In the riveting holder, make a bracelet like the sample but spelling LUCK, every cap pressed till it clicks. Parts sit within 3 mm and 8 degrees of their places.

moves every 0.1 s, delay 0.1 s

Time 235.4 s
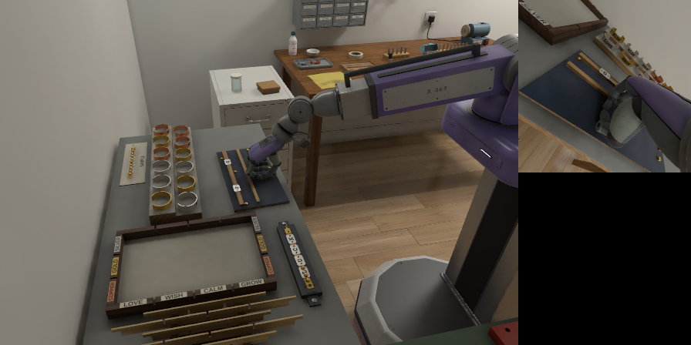C534 R501661479500600500403500476000t517538603i520555603m507535583r492531575l482532568e552605488

R500495500t500502499i500498499r500499496
R501492501
R501489501
R501489501
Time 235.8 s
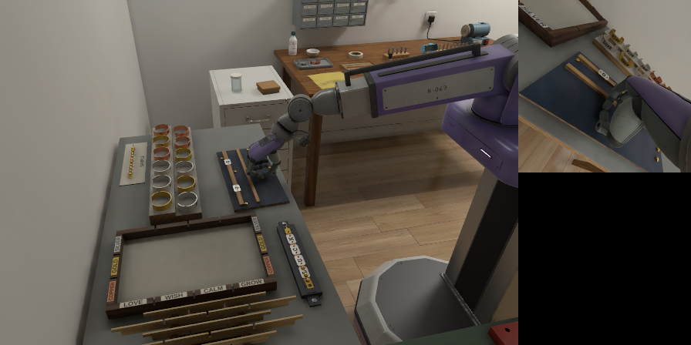C534 R501659479500600500403500476000t517538604i520554603m507534579r492530572l482531564e552603488

hold
hold
hold
R501495496
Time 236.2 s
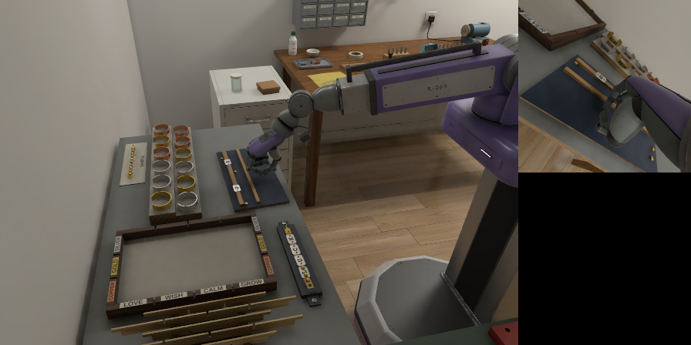C534 R501657479500600500403500476000t517538604i520554603m507534579r492530572l482531564e552601488

R503490490
R507488477
R510489464
R513492452500501500500
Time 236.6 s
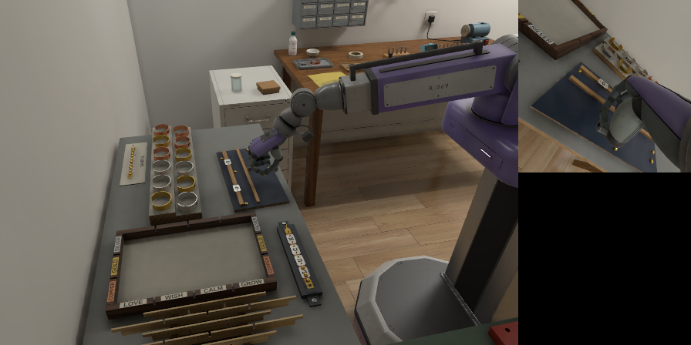C534 R503653473500600500403500476000t517538604i520554603m507534579r492530572l482531564e553599484

R514496446
R515498443
R515499441
R515499442499501500500
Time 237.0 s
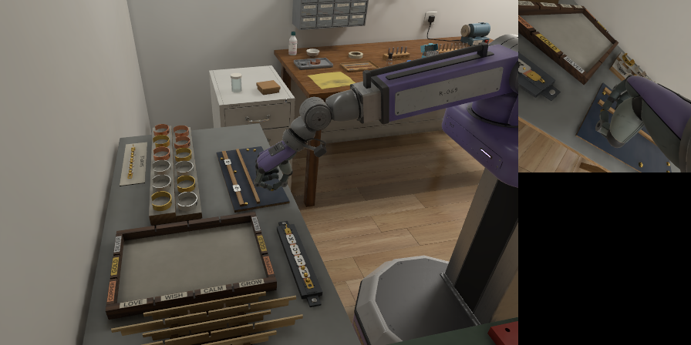C534 R508652451500600501403500477000t517538604i520554603m507534579r492530572l482531564e558597468

R515499442
R516499442
R516500442
R516500442
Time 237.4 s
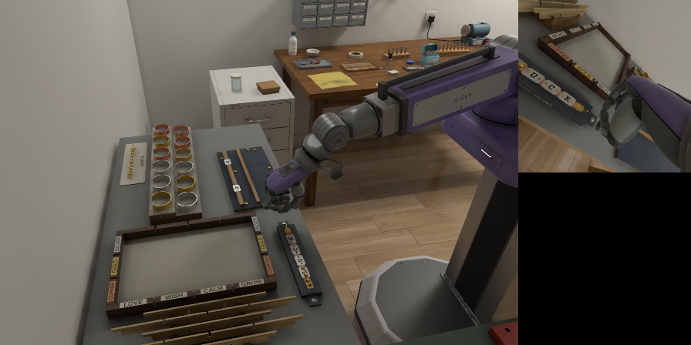C534 R514652428500600500402500478000t517538604i520554603m507534579r492530572l482531564e563597449

R515500443499501500500
R514501446
R513504451
R510507463
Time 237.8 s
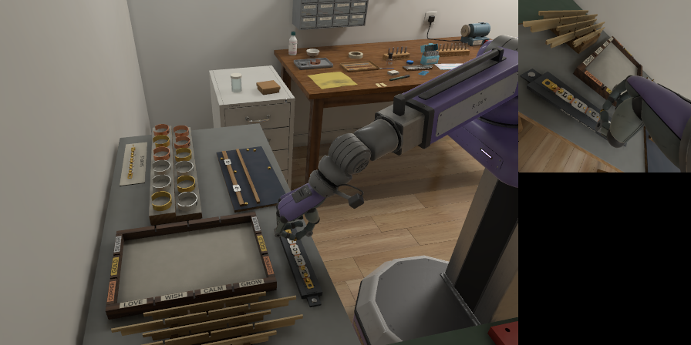C534 R519653406500600500402500479000t517538604i520554603m507534579r492530572l482531564e567598430

R507509475
R504507488500501500500
R502505495
hold
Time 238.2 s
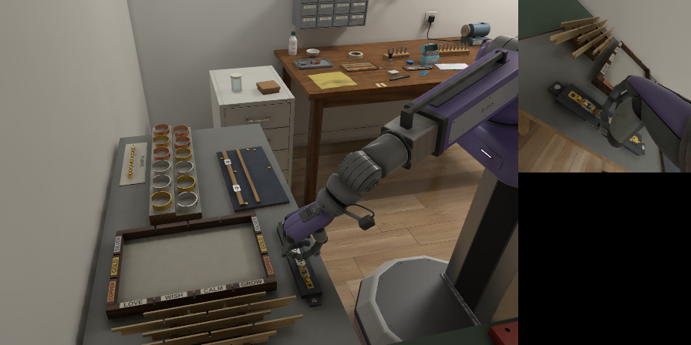C534 R522656397500600501402500480000t517538604i520554603m507534579r492530572l482531564e568600420

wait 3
R500499501
hold
R500499502
hold
hold
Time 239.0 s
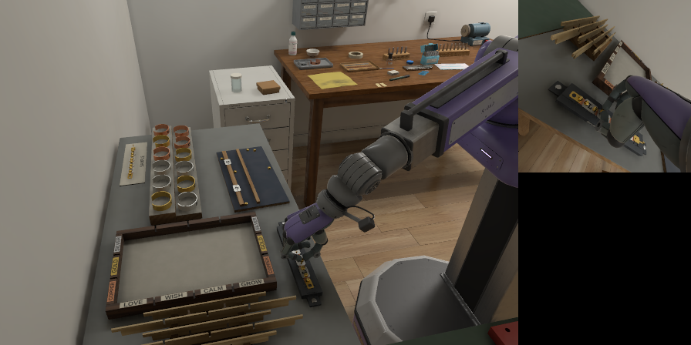C534 R521656397500600500402500480000t517538604i520554603m507534579r492530572l482531564e568601420

R500499501
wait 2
R500502501
R500504501
R500505501
R501504501
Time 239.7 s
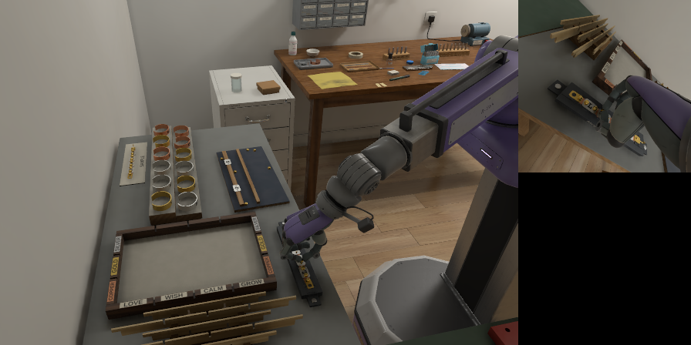C534 R521657397500600500402500480000t517538604i520554603m507534579r492530572l482531564e568602420

R501503501
hold
hold
R500502501t501504498i500496498
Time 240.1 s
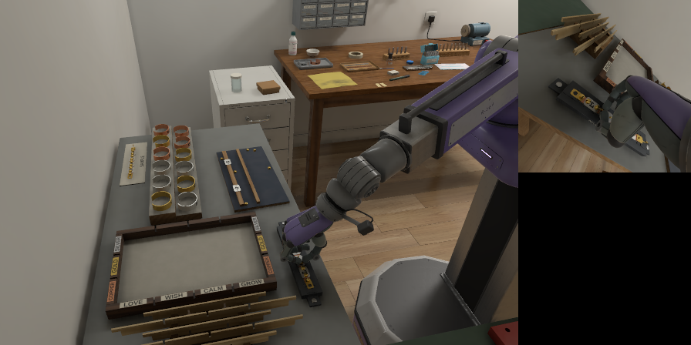C534 R521659397500600500402500480000t517538604i520555603m507534579r492530572l482531564e568603420

R500505501t502510494i502491494m500500499r500500498l501500500
R500507501t503517489i503486489m500499497r500500497l501500498
R500509501t503519486i504483486m500499496r500499496l501500496
R500511501t503519487m500499496r500499496
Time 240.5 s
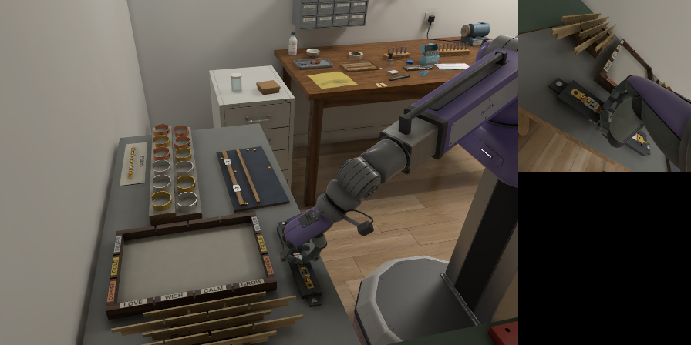C534 R521659397499600500402499480000t517538603i519555603m507534578r492530571l483531563e568603420

R500512501m500499496r500499496l501500496
R500512501500500499500m500499496r500500496
hold
R499508501m500500497r499500497l501500499
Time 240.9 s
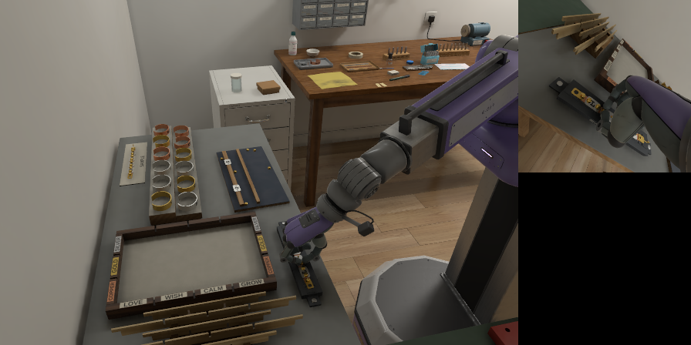C534 R522659397499600500402499480000t516539603i520555602m507532573r492529566l483531558e568604420

R499505501
R500502501
R500500501
R500500501
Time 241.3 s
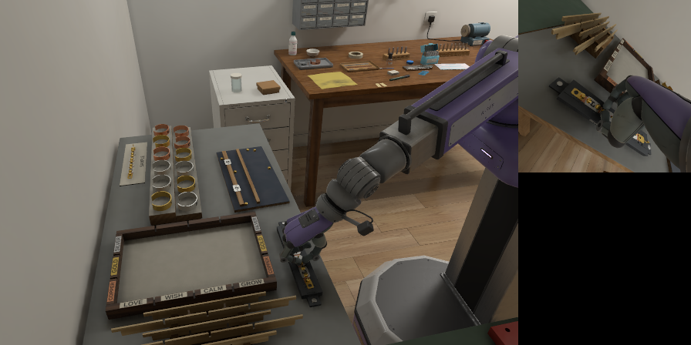C534 R522659397500600500402500480000t516539603i520555602m507533570r492528564l483531557e568604420

hold
hold
Rt502510494i502491494r500500499l501500500
Rt500500499i500500499r500500501l500500501
Rt500499500i500501500r499500500l500500501
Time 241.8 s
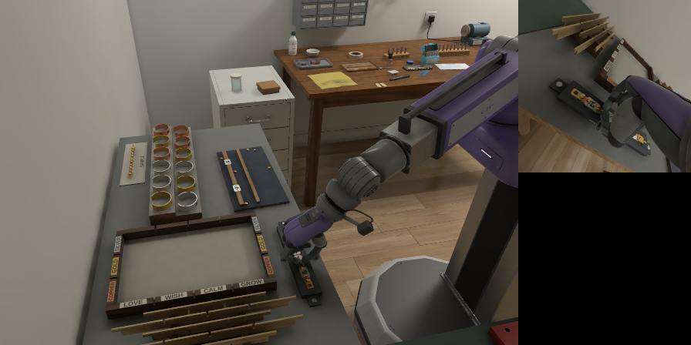C534 R521659397500600500402500480000t516539604i519555603m507532570r492528564l483531557e568603420

Rr499500500l501500500
Rt500498501i500501501r500500499l501500500
Ri500502501
Rt500494501i499507502m500500501r500500501l500500501
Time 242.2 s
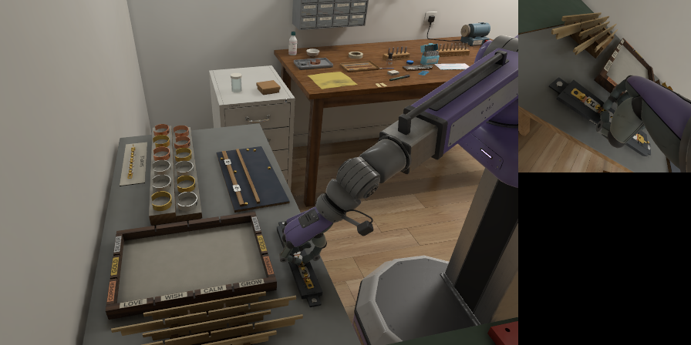C534 R521659397500600500402500480000t516537604i520555602m507532570r492528565l483531557e568603420

Rt501494500i499511503m500502505r500501506l500501504
Rt501496500i498509502m500502509l500500508
R500499501t501499500i499503501m500502509r500500506l500499508
R500498501m499502508r499502507l500501508
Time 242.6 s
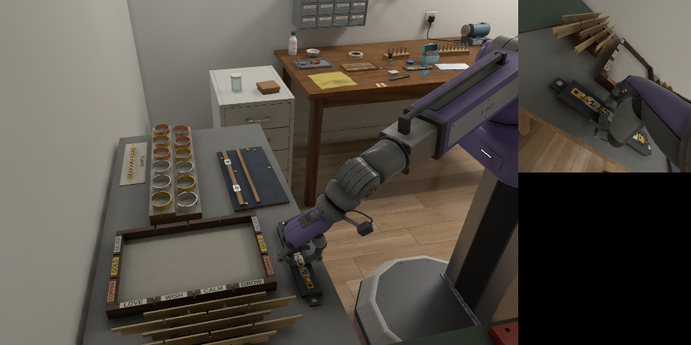C534 R521659397500600500402500480003t517531604i518565605m507534577r492529570l482531563e568604420

R500496501i500498500
R500494501r499502504l500502504
R500492501m500501503
R500490507l500501502
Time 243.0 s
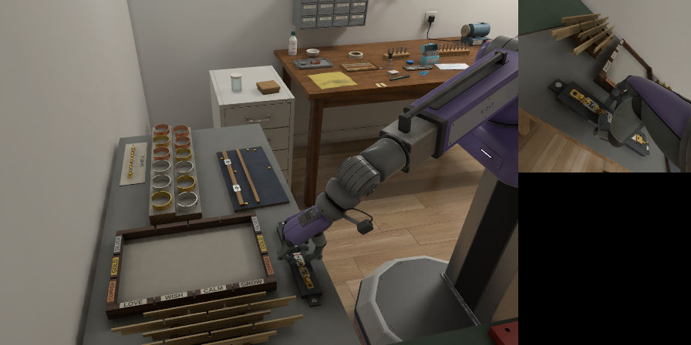C534 R521658397500600500402500480003t517532604i518564605m506536583r491531577l482532569e568603420

R498485517
R496484532500499500500m500500502
R494487545
R493493555m500500502
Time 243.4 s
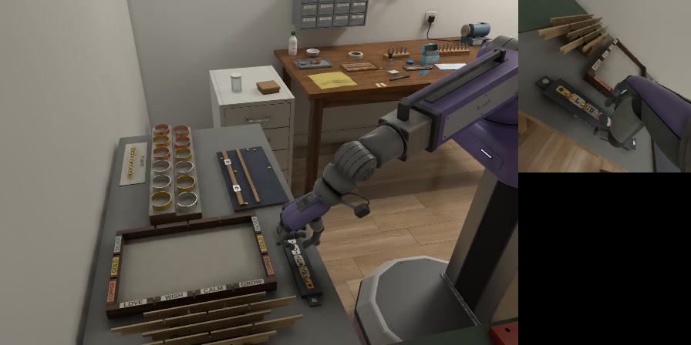C534 R520653405500600500402500479003t517532604i518564605m506536585r491531578l482533570e568599425

R492497558
R492499558500499500500
R492499558
R492499558
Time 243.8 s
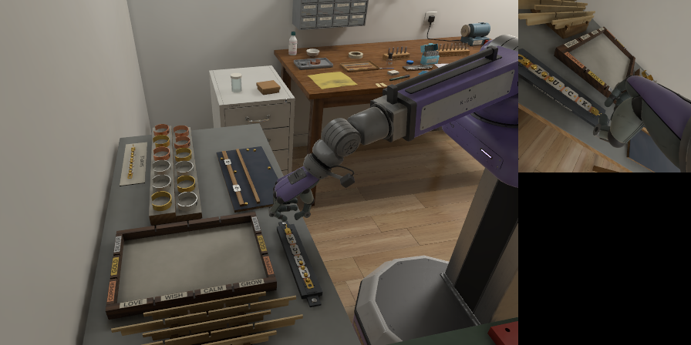C534 R517652427500600499402500478003t517532604i518564605m506536587r491531578l482533570e566597444

R492500558
R492500558
R492499558501499501500
R492499558
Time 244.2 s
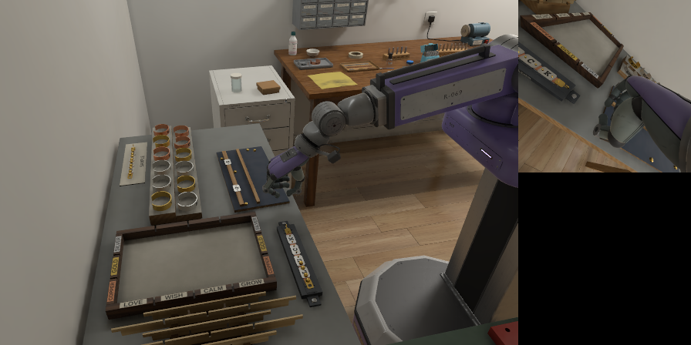C534 R514652449500600499403500478003t517532604i518564605m506536587r491531578l482533570e564597462

R492500558
R492500558
R492500558
R492502556
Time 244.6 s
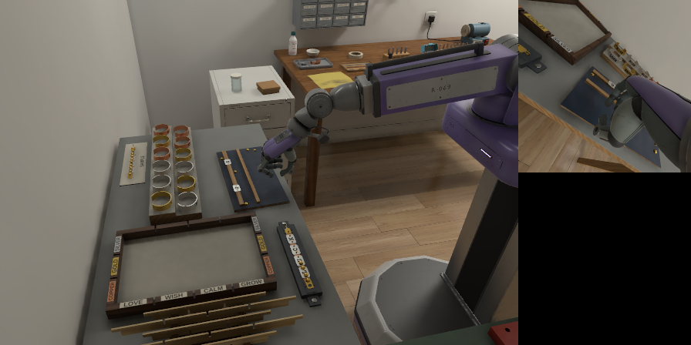C534 R511652472500600500403500477003t517532604i518564605m506536587r491531578l482533570e562597480

R492507553500499500500
R494510544
R496512532
R498510518501500500500
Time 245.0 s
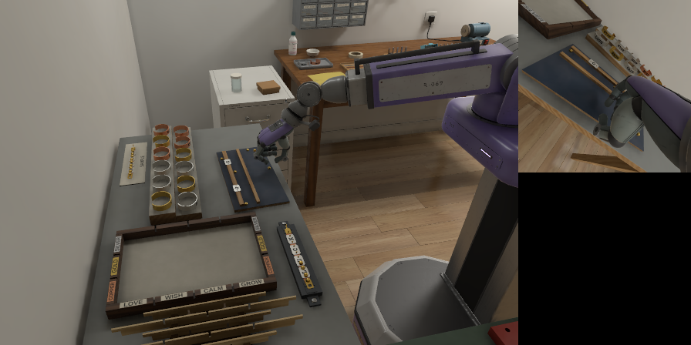C534 R508655491500600499403500476003t517532604i518564605m506536587r491531578l482533570e558599497

R499508508
R500505503
hold
hold
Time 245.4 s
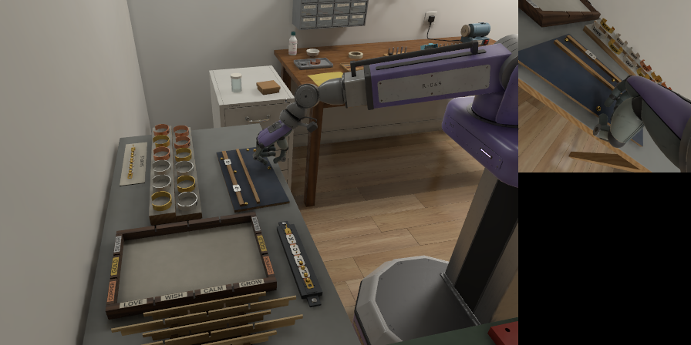C534 R507658494500600500403500476003t517532604i518564605m506536587r491531578l482533570e557602501

hold
hold
hold
R501499499
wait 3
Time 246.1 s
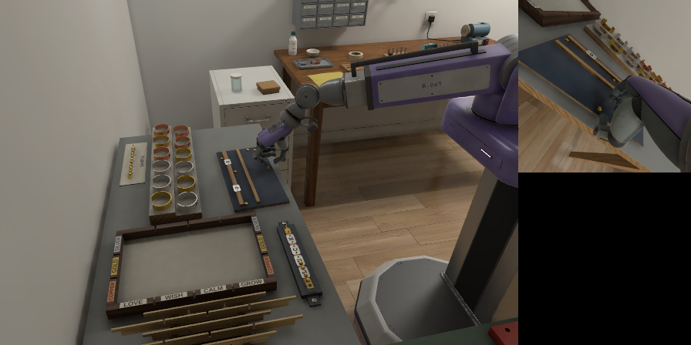C534 R507658494500600500403500476003t517532604i518564605m506536587r491531578l482533570e558602500

R498503497
R497506495
R497507495
R499505498
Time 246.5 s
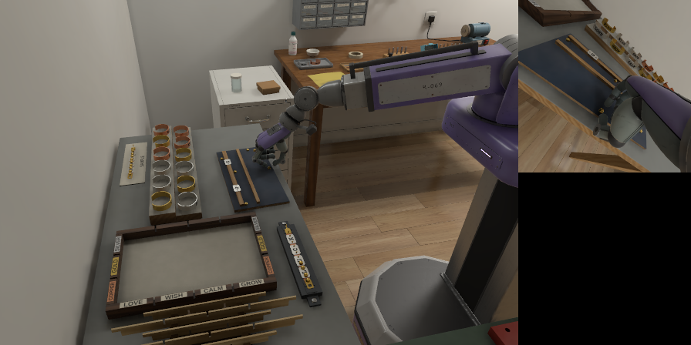C534 R507660493500600500403500476003t517532604i518564605m506536587r491531578l482533570e557603499

R500503500
hold
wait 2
Rt500504500i500496499
Rt500505500i501495499
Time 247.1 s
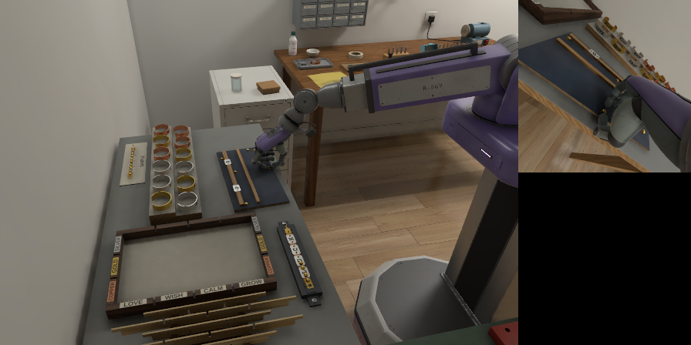C534 R506661493500600500403500476003t517532604i518564605m506536587r491531578l482533570e556605499

Ri501495499
Ri501495499
Rt500502500i500495499
Ri500495499
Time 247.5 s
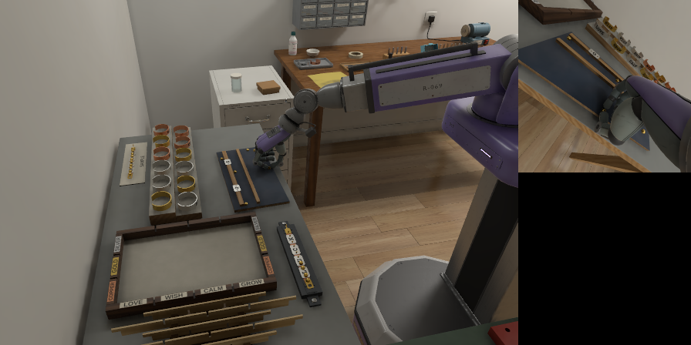C534 R506661493500600500403500476000t517537604i519558604m506536587r491531578l482533570e556605499

Rt500503500
Rt500500499i500498499m500500499r500500499l501500500
Rt501500498m500499497r500499496l501499498
R500499500m500498496l501499497
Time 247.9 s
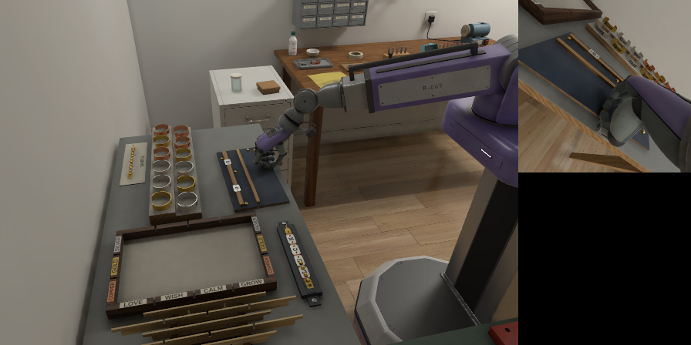C534 R506661493500600500403500476000t517538605i519555604m506536586r491531578l482533570e556605499

R500497500t501503499i501498499m500498496r500499496l501499496
R501495500m500499496r500499496
R501492501t500503499r500499496l501500498
R500489501i500497498m500500497r500499496
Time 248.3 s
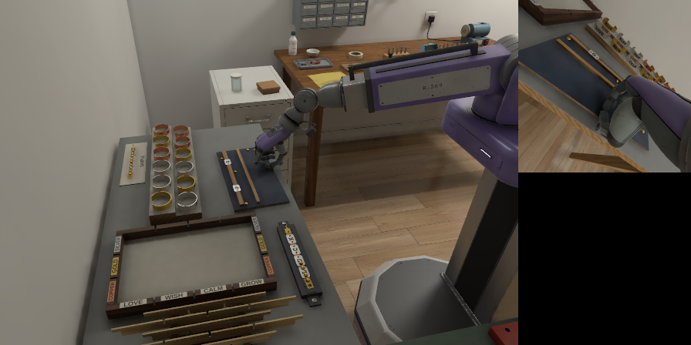C534 R506660492500600500403500476000t518537604i520554603m506534582r491530574l482531565e557604499

R500489501l501500499
R501493500
hold
hold
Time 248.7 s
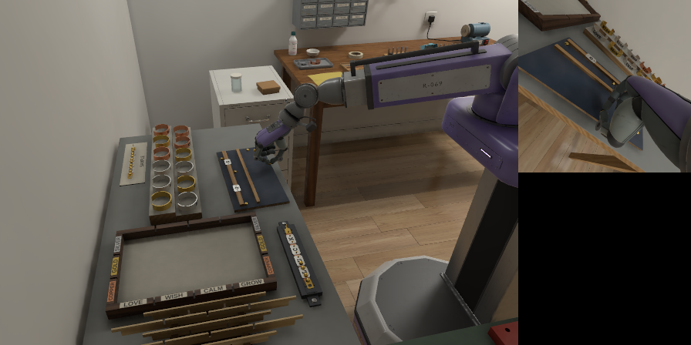C534 R506657493500600500403500476000t518538604i519554603m507534579r491529571l483531563e557601499

hold
R501495496
R502491489
R504488476
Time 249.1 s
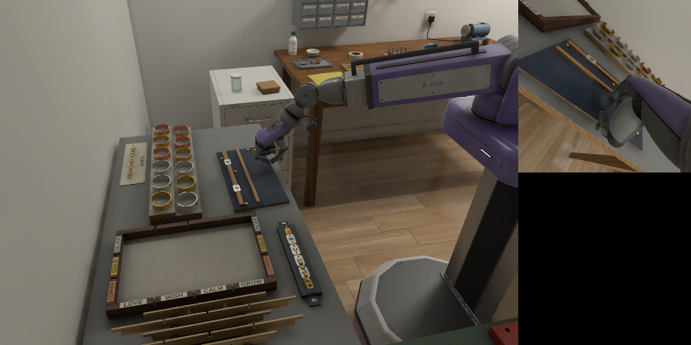C534 R507656492500600500403500476000t518538604i519554603m507534579r491529571l483531563e557601499

R506489464500501500500
R508492453
R509496448
R509498444
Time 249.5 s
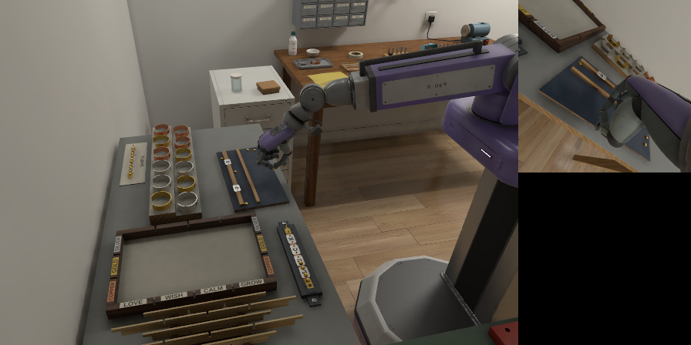C534 R509652477500600500403500477000t518538604i519554603m507534579r491529571l483531563e559597488

R509499444499501500500
R510499444
R510500444
R510499444
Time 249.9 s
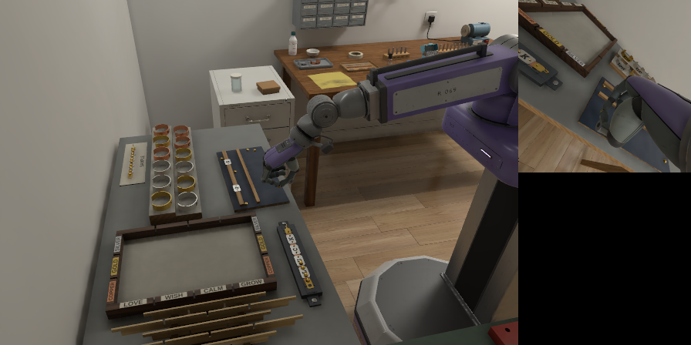C534 R512652455500600500403500478000t518538604i519554603m507534579r491529571l483531563e563597470

R509499445
R509499445
R509500445499501500500
R509500445
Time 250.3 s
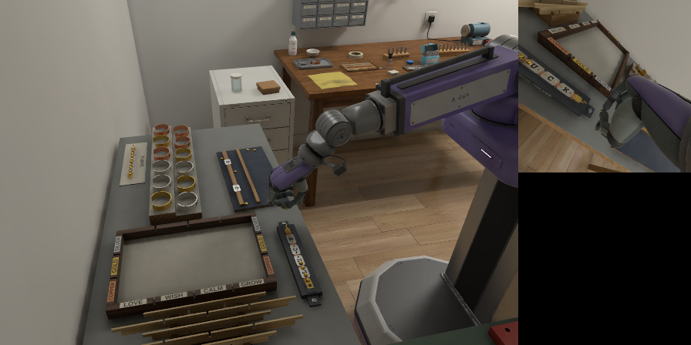C534 R516652432500600500403500478000t518538604i519554603m507534579r491529571l483531563e565597453

R509500445
R509501448
R509504451
R507507463500501500500
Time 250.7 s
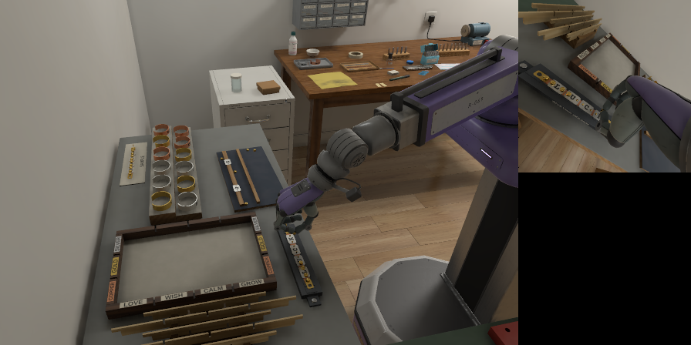C534 R519653411500600500402500479000t518538604i519554603m507534579r491529571l483531563e567598435

R505509475
R502507487
R501505495t500503498i500498499
hold
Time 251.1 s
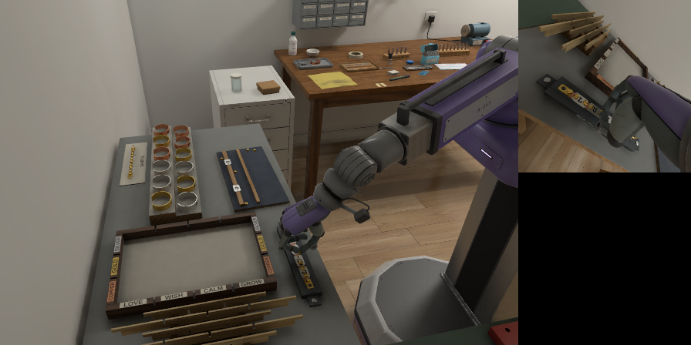C534 R520656401500600501402500480000t518538604i519554603m507534579r491529571l483531563e568600424

R501500501
hold
hold
R500499501
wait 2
R500499502
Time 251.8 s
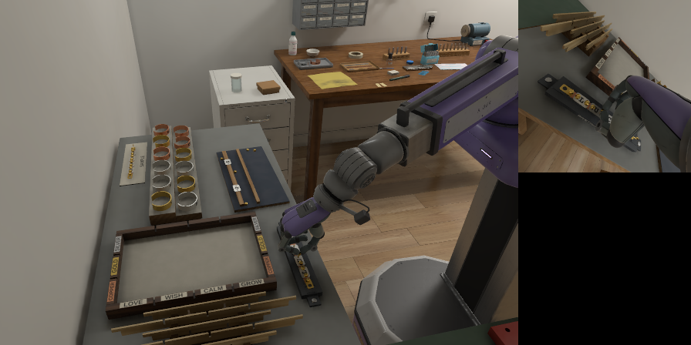C534 R520656401500600500402500480000t517538604i519554603m507534579r491529571l483531563e568601424

hold
hold
hold
R500501501
R500504501
